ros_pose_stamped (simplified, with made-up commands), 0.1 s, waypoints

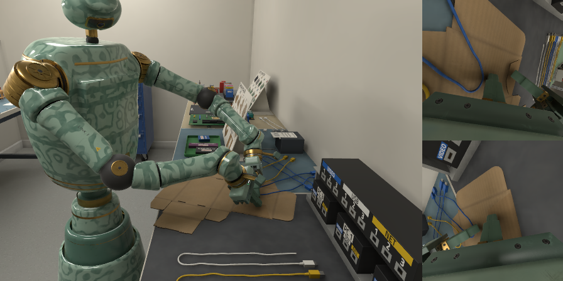R 618 33 827, 43 43 -80, -1 -88 -48, 0. L 603 103 819, 26 -57 -78, 0 -81 59, 0. Base. Camera 748 -819 1340, -30 89 -34, 94 33 2
right_pose: {position: {x: 0.6178, y: 0.0330, z: 0.8274}, orientation: {x: -0.945, y: 0.060, z: -0.211, w: 0.241}}
right_gripper: {position: 0.0000}
left_pose: {position: {x: 0.6026, y: 0.1030, z: 0.8189}, orientation: {x: 0.942, y: 0.039, z: 0.126, w: 0.307}}
left_gripper: {position: 0.0000}
base: {forward: 0.0000, left: 0.0000, turn_left: 0.000}

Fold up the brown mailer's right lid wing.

right_pose: {position: {x: 0.6184, y: 0.0341, z: 0.8386}, orientation: {x: -0.946, y: 0.060, z: -0.210, w: 0.241}}
right_gripper: {position: 0.0002}
left_pose: {position: {x: 0.6024, y: 0.1022, z: 0.8120}, orientation: {x: 0.946, y: 0.040, z: 0.122, w: 0.298}}
left_gripper: {position: 0.0004}
base: {forward: 0.0002, left: -0.0003, turn_left: 0.000}
